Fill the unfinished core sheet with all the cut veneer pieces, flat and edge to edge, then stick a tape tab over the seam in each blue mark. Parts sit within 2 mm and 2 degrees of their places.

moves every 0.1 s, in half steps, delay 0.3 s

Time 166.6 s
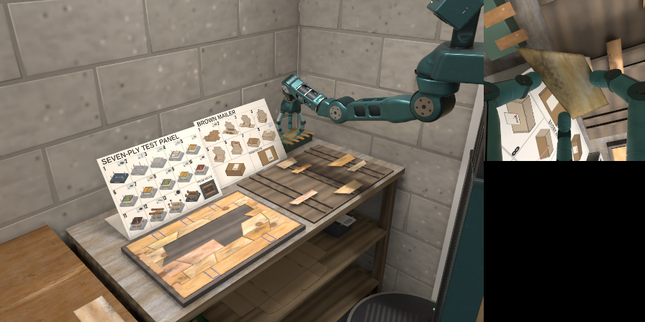C526 R543679687500600500493500400064t500461652i537521652m466520652e588634624

B500500577
B500500580
B500500582
R499500497 B500500583
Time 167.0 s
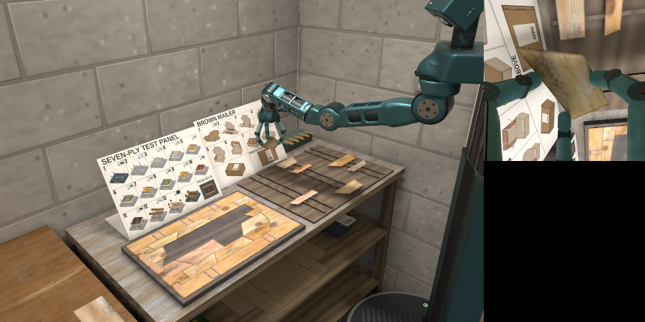C526 R515679655500600500517500402064t500461652i537521652m466520652e573634602

B500500584
B500500584
B500500584
B500500584
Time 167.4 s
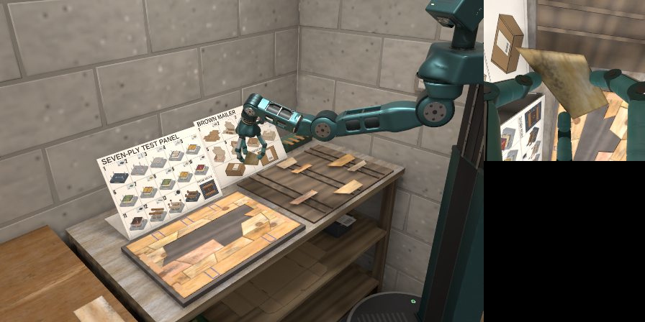C526 R495679615500600500541500409064t500461652i537521652m466520652e564634579

B500500581
B500500578
B500500575
B500500571
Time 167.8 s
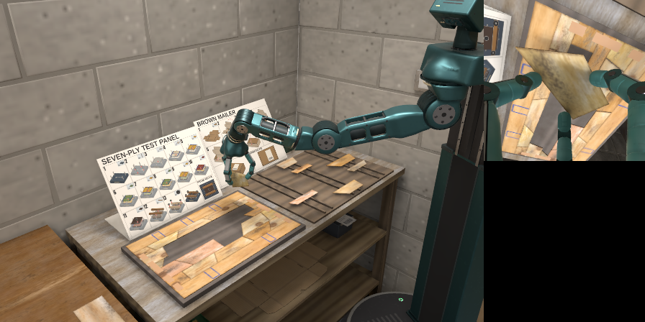C526 R485679572500600500562500422064t500461652i537521652m466520652e561634554

R501498503 B500500566
B500500562
B500500556
B500500550
